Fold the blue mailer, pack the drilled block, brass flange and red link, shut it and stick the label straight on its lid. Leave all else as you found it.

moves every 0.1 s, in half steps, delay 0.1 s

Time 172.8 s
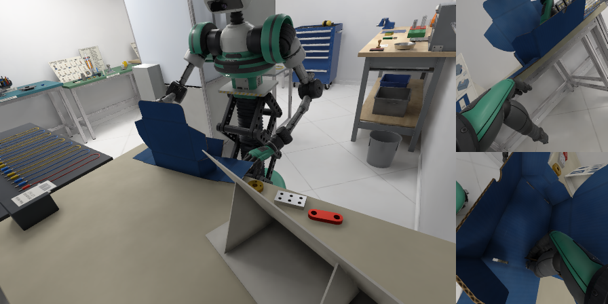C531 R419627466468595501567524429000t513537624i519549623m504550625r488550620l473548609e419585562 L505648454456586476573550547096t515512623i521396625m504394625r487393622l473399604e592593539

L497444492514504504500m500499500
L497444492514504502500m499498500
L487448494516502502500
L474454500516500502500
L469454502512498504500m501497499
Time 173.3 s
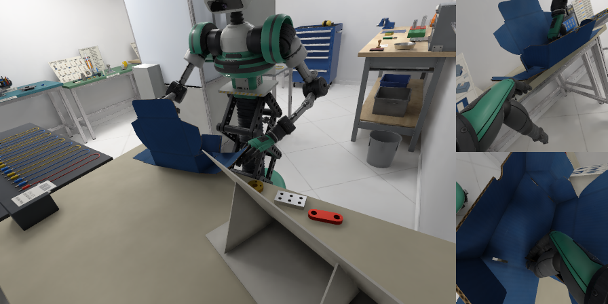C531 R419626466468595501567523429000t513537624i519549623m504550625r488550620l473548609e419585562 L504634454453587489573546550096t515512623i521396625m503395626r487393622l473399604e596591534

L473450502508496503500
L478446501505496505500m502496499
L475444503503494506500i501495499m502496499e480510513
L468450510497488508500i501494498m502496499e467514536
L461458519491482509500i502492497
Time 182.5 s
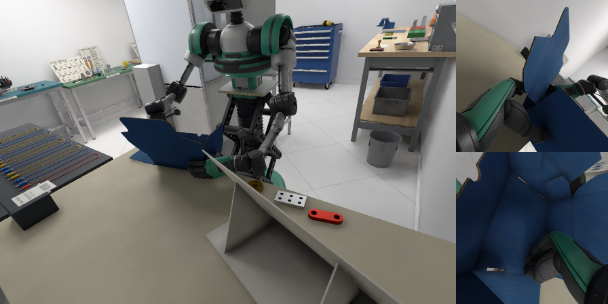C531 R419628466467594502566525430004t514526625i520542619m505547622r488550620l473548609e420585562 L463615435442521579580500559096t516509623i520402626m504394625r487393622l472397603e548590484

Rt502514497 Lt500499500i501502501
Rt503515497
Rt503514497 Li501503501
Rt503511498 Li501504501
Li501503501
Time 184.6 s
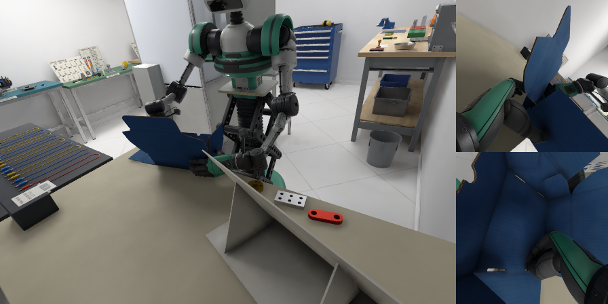C531 R419628466466594502566525430000t513534624i520544620m505548623r488550620l473548609e419585562 L464615437442521578580500560096t515509623i521402626m504394625r487393622l472397603e550591486

Li500502500
Li500501500
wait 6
Lt501500500
Li501502500
Lt502500500
hold
Li500503501
Li500504501
hold
Li500505501
hold
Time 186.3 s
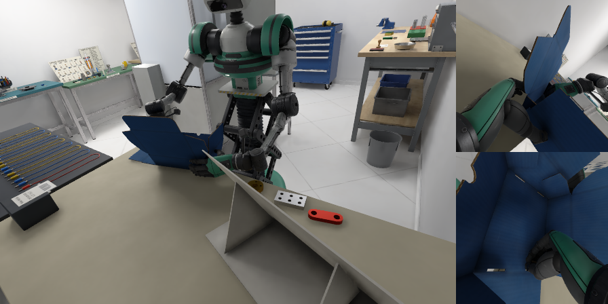C531 R419628466466594502566525430000t513534624i520544620m505548623r488550620l473548609e419585562 L464615437442521578580500560096t516509622i521402626m504394625r487393622l472397603e550591486

hold
hold
Li500505501
hold
hold
hold
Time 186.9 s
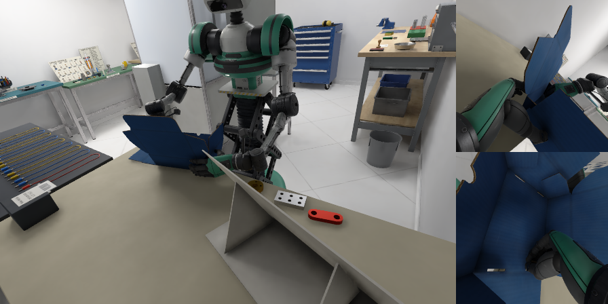C531 R419628466466594502566525430000t513534624i520544620m505548623r488550620l473548609e419585562 L464615438442521578580500560095t516509622i521404626m504394625r487393622l472397603e550591486

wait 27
Lt502499500
hold
hold
hold
hold
hold
hold
hold
hold
Lt502499500
hold
Li499504501
hold
hold
Li500504501
Lt502499501
hold
Li500502500
Li501501500
Lt502499500i501500500
Li501502500
Li500502500
hold
Li500503501
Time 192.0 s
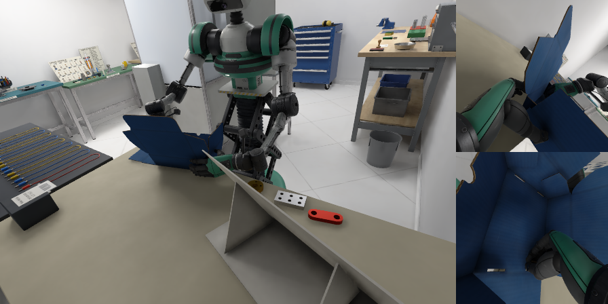C531 R419628466466594502566525430000t513534624i520544620m505548623r488550620l473548609e419585562 L464615438442521579580500559095t517509622i521403626m504394625r487393622l472397603e550591486

hold
hold
Li500501500
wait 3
Li500502501
hold
Li500501500
Li501499499
hold
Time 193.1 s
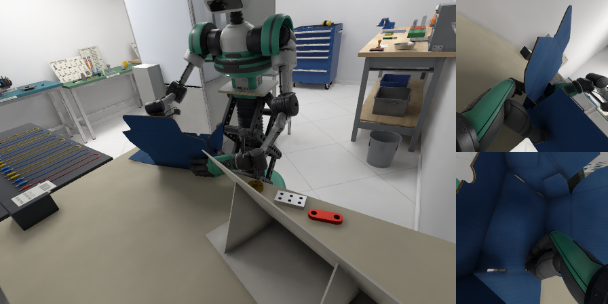C531 R419628466466594502566525430000t513534624i520544620m505548623r488550620l473548609e419585562 L464615438442521578580500560095t517509622i520403627m504394625r487393622l472397603e550591486

Li501500500
Li500502501
Lt501500500i500503501
hold
Lt500499500i501502500
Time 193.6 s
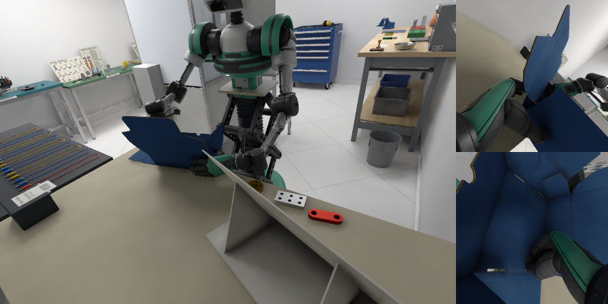C531 R419628466466594502566525430000t513534624i520544620m505548623r488550620l473548609e419585562 L464615438442521578580500560096t517509622i521402626m504394625r487393622l472397603e550591486

Lt500499500
Li500503501
hold
Li500504501
Li501501500
hold
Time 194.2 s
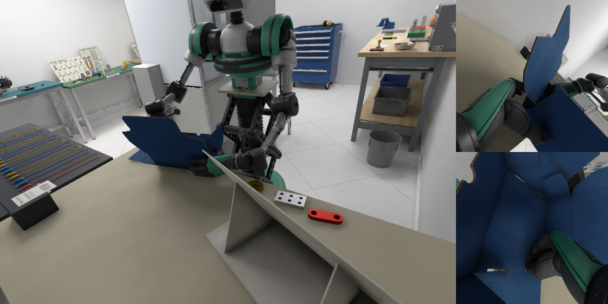C531 R419628466466594502566525430000t513534624i520544620m505548623r488550620l473548609e419585562 L464615438442521578580500560095t516509622i520403626m504394625r487393622l472397603e550591486

Li501502500
Li501503501
Li500504501
hold
Li500502500
hold
Li501503501
hold
Li501504501
Li501502500
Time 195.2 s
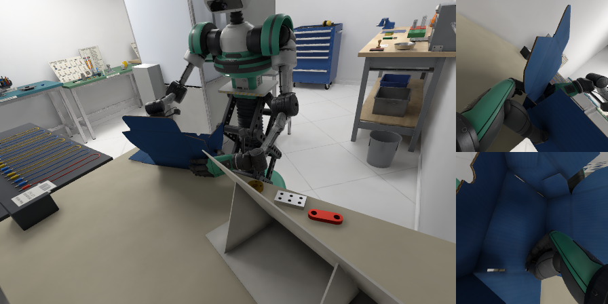C531 R419628466466594502566525430000t513534624i520544620m505548623r488550620l473548609e419585562 L464615438442521579580500560096t516509622i521402626m504394625r487393622l472397603e550591486

Li501501500
hold
Li500501500
Lt500499500
hold
Li500502501
hold
Li500503501
hold
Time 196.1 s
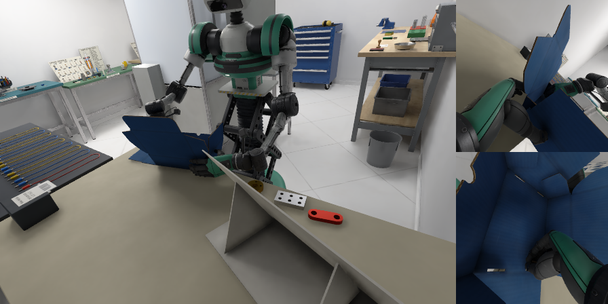C531 R419628466466594502566525430000t513534624i520544620m505548623r488550620l473548609e419585562 L464615438442521578580500560095t516509622i521402626m504394625r487393622l472397603e550591486

hold
Li501502500
hold
hold
Li501504501
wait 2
Li500504501
hold
Li500503501
Li500502500
Li501501500
Li501500500
Li501502501
hold
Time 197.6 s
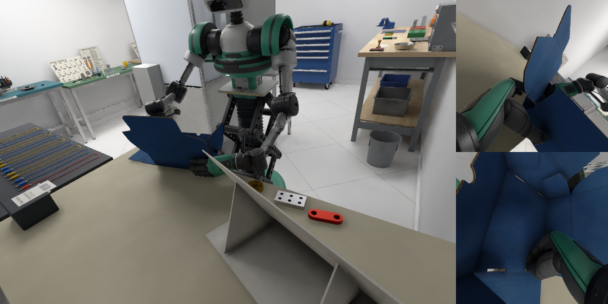C531 R419628466466594502566525430000t513534624i520544620m505548623r488550620l473548609e419585562 L464615438442521579580500560096t516509622i521402626m504394625r487393622l472397603e550591486

Li500501500
hold
Li500499499
Li501500500
Li501502501
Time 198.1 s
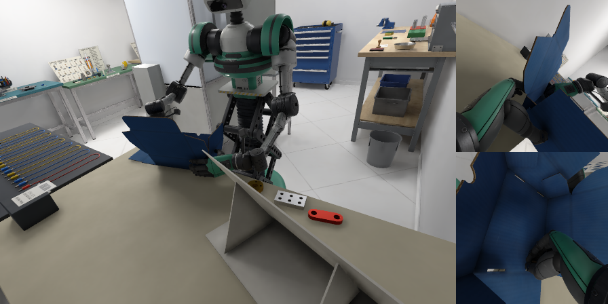C531 R419628466466594502566525430000t513534624i520544620m505548623r488550620l473548609e419585562 L464615438442521579580500559096t516509622i521401626m504394625r487393622l472397603e550591486

L499500496i500503501
L498500484500496500500i500502500
L500502472500492500500i500501500
L503502466500490500500
L507502467502490500500i500502501
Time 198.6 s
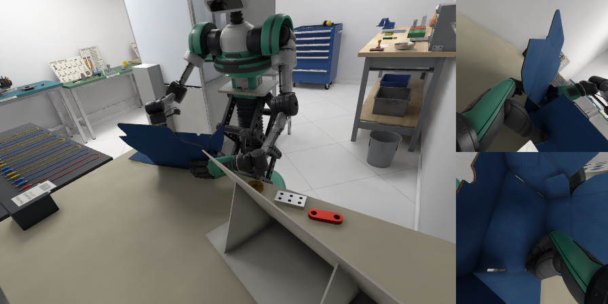C531 R419628466466594502566525430000t513534624i520544620m505548623r488550620l472548609e419585562 L464615434439521576578500562096t516509622i521402626m504394625r487393622l472397603e549591485

L511504467500490500500
L513504467500488500500i501501500
L513504465500488500500i501499499
L515504468500486500500i501497499
L524504471500482500500i500493498
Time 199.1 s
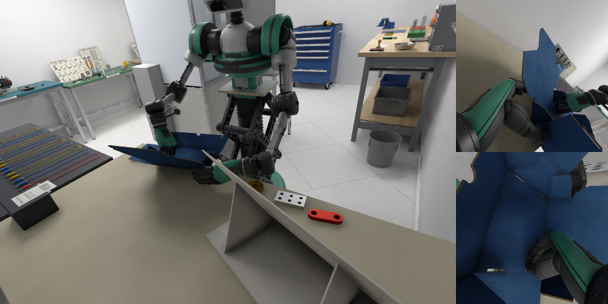C531 R419628466466594502566525430000t513534624i520544620m505548623r488550620l472548609e419585562 L467615425432521570572500570095t516508622i521403626m504394625r487393622l472397603e550589483

L536504477500476498500i500493499
L543502482500476498500t500503501i500494499
L548498486500476500500t499504501
L555496495502478502500
L562498504502480500500
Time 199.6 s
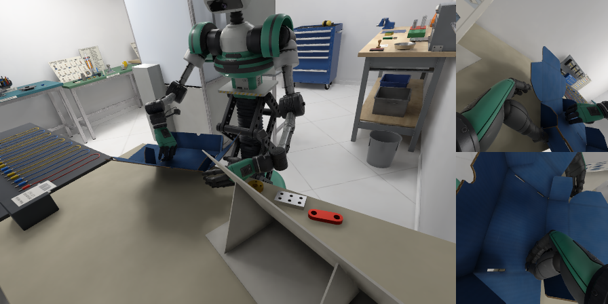C531 R419628466466594502566525430000t513534624i520544620m505548623r488550620l472548609e419585562 L478615420419521555556500583096t515512623i521395625m504394625r487393622l472397603e558594490

L562500521500478498500
L558500536498474498500
L549502553498470498500e562522607
L542504564500466498500
L536506574500468498500
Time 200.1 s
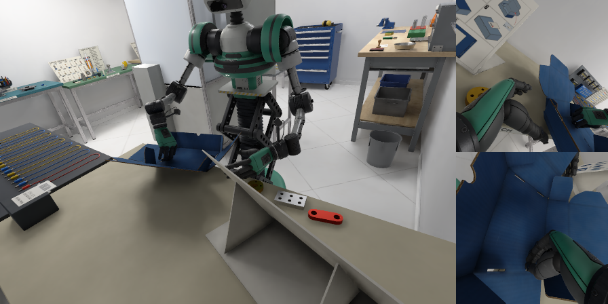C531 R419628466466594502566525430000t513534624i520544620m505548623r488550620l472548609e419585562 L493615428409524533534500594096t515512623i521396625m504394625r487393622l472397603e573600510

L532504575501472496500
L526504576501476496500e531482609
L522504578500480498500e541470597
L521504580498482498500e544462589
L520502573500484498500e544458577
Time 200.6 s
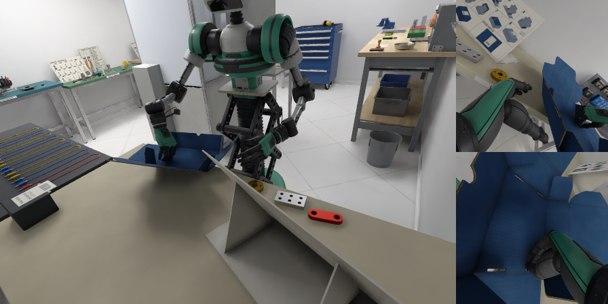C531 R419628466467594502566525430000t513534624i520544620m505548623r488550620l472548609e419585562 L501615448404527511511500599096t515512623i521396625m504394625r487393622l472397603e584597540

L512500544500490498500e528470544
L502502514
hold
hold
L498500498
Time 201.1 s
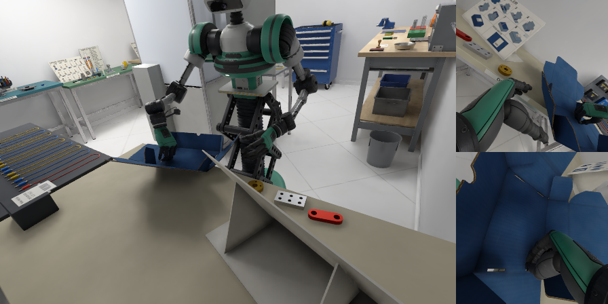C531 R419628466466594502566525430000t513534624i520544620m505548623r488550620l472548609e419585562 L503616456404528504505500600096t515512623i521396625m504394625r487393622l472397603e590591551

hold
L490498503500498500500
R498516502 L472494510502492500500e497498508
L459490517502486500500e496496514
R498514502 L457488518500484500500e480500526
R498512502 L464490509500488500500e468508524
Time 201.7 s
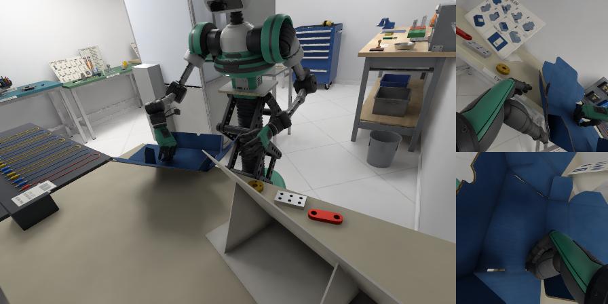C531 R419628466467594503566525430000t513534624i520544620m505548623r488550620l472548609e419585562 L499614458404527500499500600096t515512623i521396625m504394625r487393622l472397603e590591552

L478494495e477510505
R498510502 L488498484e492510487
R500508502 L493500479e497510479
R500508500500502498500t501494500 L493502475500502500500e502512472
R498508500500506498500 L492500469500506500500
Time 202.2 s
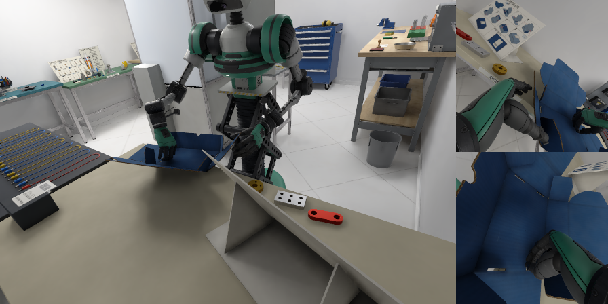C531 R419628466467594503566525430000t514536624i520545620m505549624r488550620l472548609e419585562 L493613456404527495494500600096t515512623i521396625m504394625r487393622l472397603e585593553

R498508500500508500500 L494500473500508498500
R500508502502506500500t500499500
R500508502 L501500496
hold
R500500500500500500500
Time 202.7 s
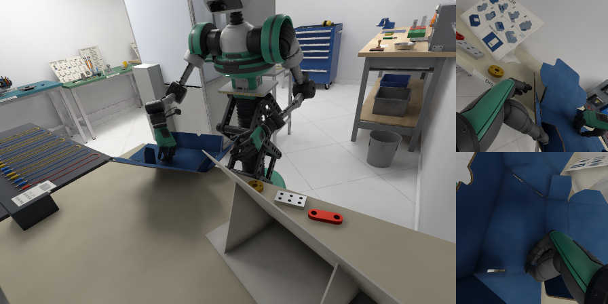C531 R419628466467594504563525427001t514530624i520544620m505548623r488550620l472548609e420586562 L492613452404528499498500600096t515512623i521396625m504394625r487393622l472397603e586595546

hold
hold
hold
hold
R498506502500504498500 L496500487500506500500
R498510502500508498500 L493500475500510502500
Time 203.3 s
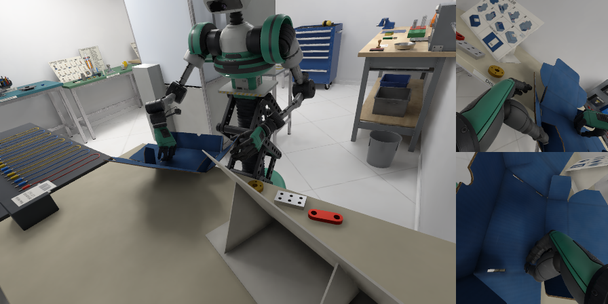C531 R419628466467594504563525427002t514530624i520545621m505549624r488550620l472548609e419586562 L492613452404528499499500600096t515512623i521396625m504394625r487393622l472397603e586595546

R500512502502510500500 L493500465500512502500
R500510502502512500500 L493502465500512500500
R500510502502512500500 L491500464500512498500
R498510502500512498500 L489500466500512498500
R498510502500512498500 L488500468500512500500
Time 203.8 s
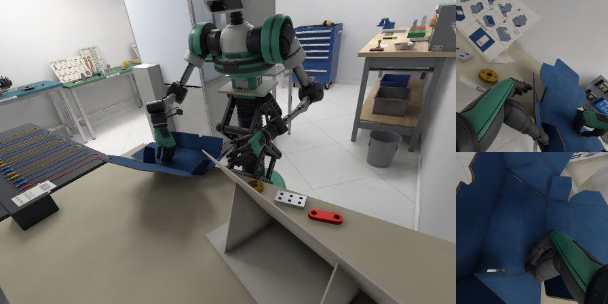C531 R419628466468594507556525421001t514530624i520544620m505548623r488550620l472548609e420586562 L490613443404528509510500600096t515513623i521396625m504394625r487393622l472397603e591595531

R499510504502512500500 L490500470500512500500
R500510502502512500500 L490500472500510500500
R500510502502510500500 L493500475500510500500
L517498482
R499512504 L542494490498502498500
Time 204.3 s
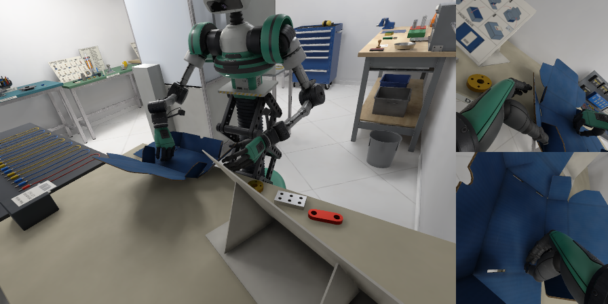C531 R418628466469595510548525416001t514530624i520544620m505548623r488550620l472548609e421587562 L488613437406527519520500598096t515513623i521396625m504394625r487393622l472397603e589596520

R499514504 L548486490497506492500
R499516504m500503502 L539476483496514483500
L530468474493522475500
R499518504502502498500 L524464471492524473500
Ri500506503m500504502 L507462477490524472500
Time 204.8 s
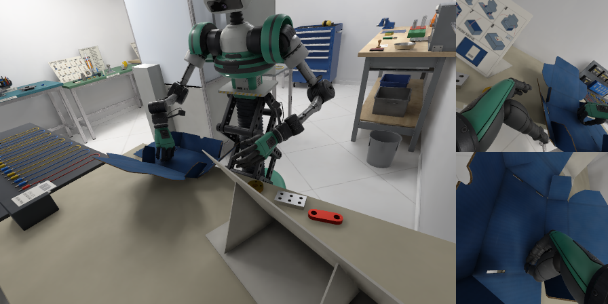C531 R419628466469594510548525416000t514530624i520543620m505547623r488550620l472548609e421587562 L499608433413541528531501595096t515512623i521396625m504394625r487393622l472397603e596590513

L490460484485526474500
Rt500500501 L477458489483526475500
L473458490483526475500
L471460492483526475500
L471460492483526475500
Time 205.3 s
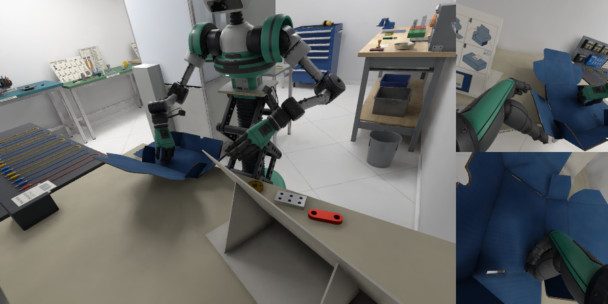C531 R419628466469594511547525415000t514531625i520544620m505548623r488550620l472548609e421587562 L496598430433563539552503585096t515512623i521396625m504394625r487393622l472397603e598580495

L471460492483526475500
L471458492483526477500
L469460492483526477500
L469462494483526477500
L464470497483528479500
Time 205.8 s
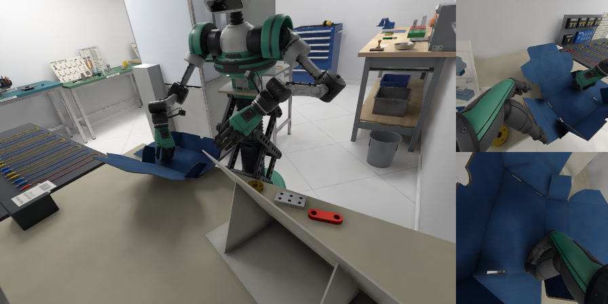C531 R419628466469594511547525415000t514531625i520544620m505548623r488550620l472548609e421587562 L490588428458581541572502570096t515512623i521396625m504394625r487393622l472397603e591573479

L459480502482530485500
L455492508481532489500
L452500510483532494500
L450504511482534496500
L450504513482536496500
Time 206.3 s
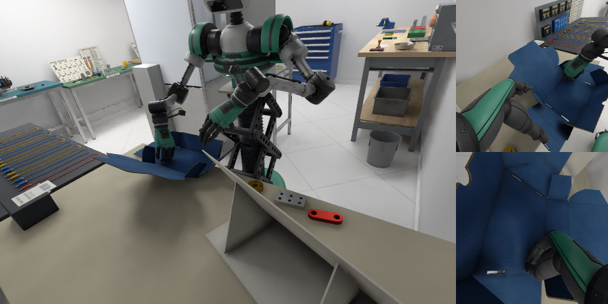C531 R419628466469594511547525415000t514531625i520544620m505548623r488550620l472548609e421587562 L480586430479591535588502547096t515512623i521396625m504394625r487393622l472397603e577570470

L452504514483534494500
L452504512483534494500
L450504511483534494500
L450502513485534494500
L451504516484534496500
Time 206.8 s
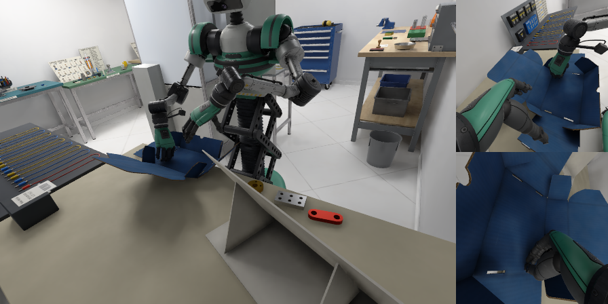C531 R419628466469594511547525415000t514531625i520544620m505548623r488550620l472548609e421587562 L468587433494597525599502516096t515512623i521396625m504394625r487393622l472397603e563569465

L455510518484536498500
L460520527486536500500
L465528536488536502500
L466534540489536505500
L466536540489536505500
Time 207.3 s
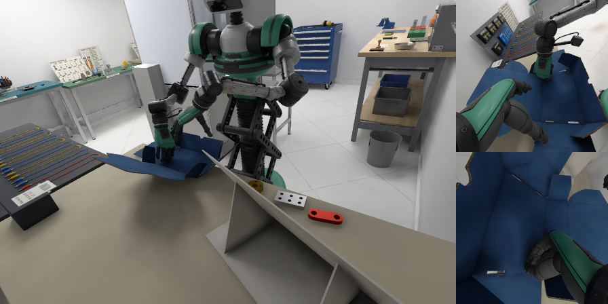C531 R419628466469594511547525415000t514531625i520544620m505548623r488550620l472548609e421587562 L458591440501599512599501483096t515512623i521396625m504394625r487393622l472397603e551568464

L466536540489538505500
L466534540491538505500
L466534540491538505500
L469532536491534505500
L481520524494522503500
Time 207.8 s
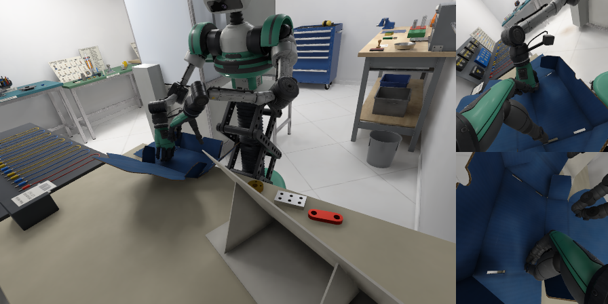C531 R419628466469594511547525415000t514531625i520544620m505548623r488550620l472548609e421587562 L449600450499600503587502450096t515512623i521396625m504394625r487393622l472397603e543571467

hold
hold
hold
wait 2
L500500498
hold
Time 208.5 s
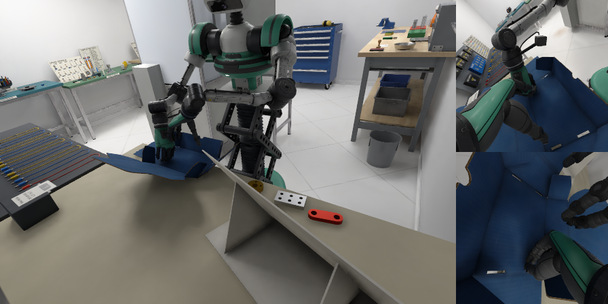C531 R419628466469594511547525415000t514531625i520544620m505548623r488550620l472548609e421587562 L448602452499600501583502445096t515512623i521396625m504394625r487393622l472397603e541571468

hold
hold
R497506506i500503502m500502501 L498528500500498500500
R499490506i500499500m500499500 L496554499
R503470508t500499500i500501500m500501500r500501500l500501500 L498568502500498500500
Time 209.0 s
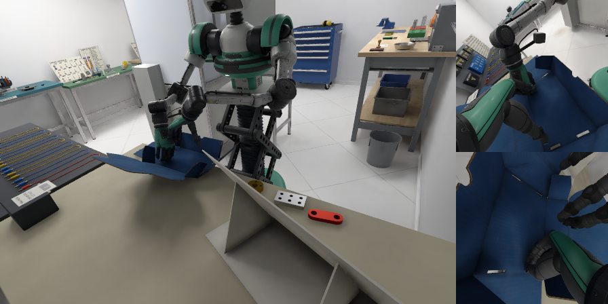C531 R419628466469594511547525415002t514530625i520545621m505549624r488550620l472548609e421587562 L448606452499600501584502446096t515512623i521396625m504394625r487393622l472397603e542572468

R507450511t500498500i500504500m500505500r500505500l500505500 L500566502500498500500
R510438514498498500500t500494499i500512502m500514501r500514501l499516501 L499568504500496500500
R506436513498496498500t501489499i501525504m500519501r500518501l499520501 L497564504m500497499
R489438505495488489500t501486500i501526504m499521502r500520501l500522500 L498546502
R474440496493480481500t501484500i501525502m499520501r500519501l502517500 L500532502
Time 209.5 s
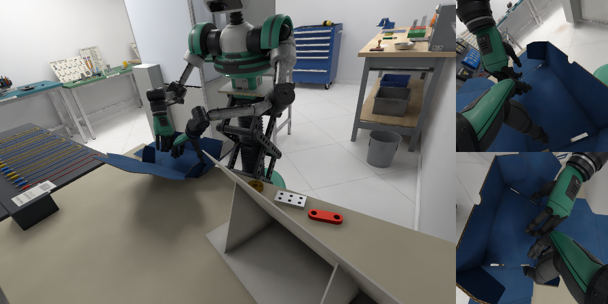C531 R420614469471595509549523416027t514522624i520563624m505565624r488566621l471566610e419586564 L447623452499600501585502448096t515512623i521396625m504394625r487393622l472397603e542577472

R465440493489476478500t500490500i501515501m499515501r500514500l500515500 L498522500
R465442491489474478500t500496500m500508500l500509500 L498522502
R465442491489474476500l500505499 L498520502
R465450491491476477500 L500520502
R459486492503476480500
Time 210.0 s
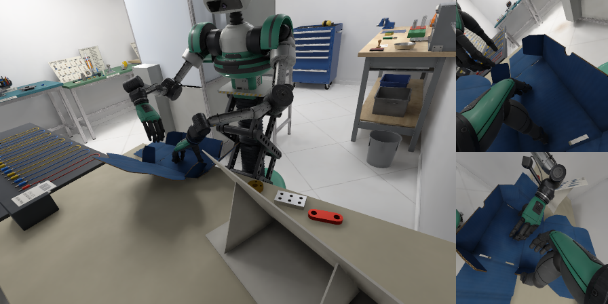C531 R412599467489599495570504429057t515510624i521582625m504583625r488583621l472585609e413580561 L446628453498600501585502448096t515512623i521396625m505393624r487393622l472397603e541579473

R457524492513478482500 L502514502m499500501
R469546494512486487500 L500514500
R486552496505492497500
R498554498502494500500 Lm499500502
R498554498500496502500
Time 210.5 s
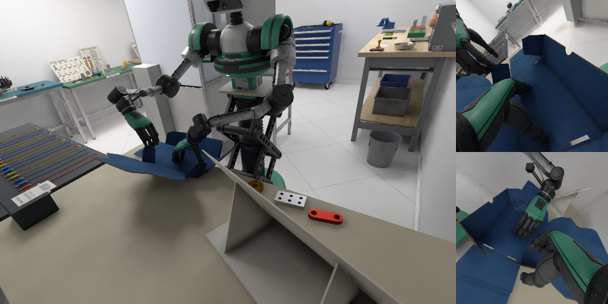C531 R405607466501600500580500440057t515511625i521582625m504583625r488583621l472585609e413574553 L446628453497600501585503447096t515513623i521396625m505394625r487393622l472397603e541579474

R498554498500496502500 Lt500498501
R498550498500496500500 Lm499499501
R498532498
Lm498499501
Lt500497501
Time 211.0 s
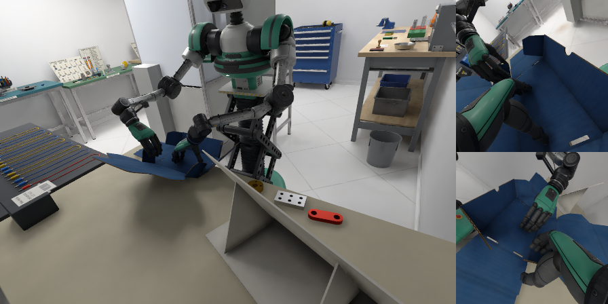C531 R405618466501600500582500442057t515511625i521582625m504583625r488583621l472585609e415575553 L446628453497600501585504447096t515513623i521396625m505394625r487393622l472397603e541579474

Lm498498501
Rt500504500i500497500m500497500r500497500l500496500
R498500498t500506500i500495500m500495500r500495500l500494500 Lm498498500
Ri500495500m500495500l500494500
R501500496t500504500i500495500m500495500r500495500l500494500 Lt500497501
Rt500504500i500495500m500495500r500495500l500494500
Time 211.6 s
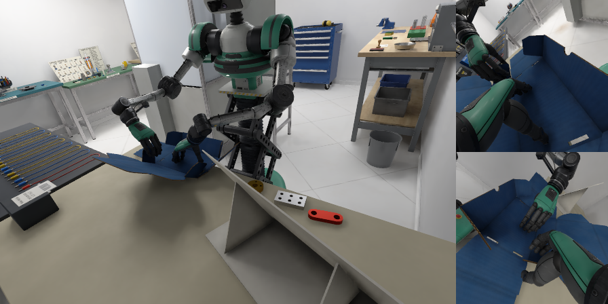C531 R405617466500600500582500442048t515515625i521578625m504578625r488579621l472579609e415575553 L446628453497600501585504447096t515513623i521396625m504394625r487393622l472397603e541579474

R503500496t500504500i500495500m500495500l500494500
Rt500504500i500495500m500495500r500496500l500494500
R502502498t500504500i500495500m500495500r500496500l500495500
R500502498t500505500i500495500m500495500r500496500l500495500
R500500498t500505500i500495500m500495500r500496500l500495500
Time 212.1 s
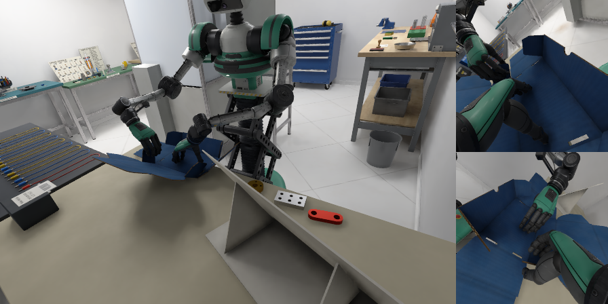C531 R406617465500600500582500442034t515521625i521570625m504570625r488572621l472570609e415576553 L446628453497600501585503447096t515512623i521396625m504394625r487393622l472397603e541579474

R500500498t500505500i500495500m500495500r500496500l500495500 Lt500497501
R502500498t500505500i500495500m500495500r500496500l500495500
R503502496t500505500i500495500m500495500r500496500l500495500
Rt500505500i500495500m500495500r500496500l500495500
R501500496t500505500i500495500m500495500r500496500l500495500
